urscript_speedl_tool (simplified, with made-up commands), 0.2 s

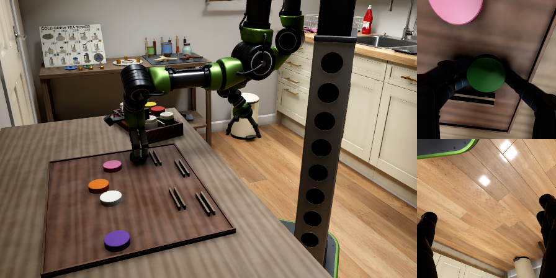R 160 648 1592, 7 99 14, -93 2 36, 126, tips 0 -75 146, 12 74 147, -12 74 147. L -210 463 984, 1 100 -3, -39 3 92, 43, tips 0 31 145, 12 -29 146, -12 -29 147. Base. Camera 1308, 0 39 92, 100 0 0

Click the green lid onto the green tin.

right: speedl(in_tool([0.000, 0.000, 0.000, 0.00, 0.00, 0.00]), a=5)
right: rq_move(0)
right: set_thumb([0.000, 0.000, 0.000])
right: set_index([0.000, 0.000, 0.000])
right: set_middle([0.000, 0.000, 0.000])
left: speedl(in_tool([0.001, 0.002, -0.031, 0.00, 0.00, 0.00]), a=5)
left: rq_move(202)
left: set_thumb([0.000, -0.060, -0.040])
left: set_index([0.000, 0.050, -0.025])
left: set_middle([0.000, 0.052, -0.025])
set_base([0.000, 0.000, 0.00])
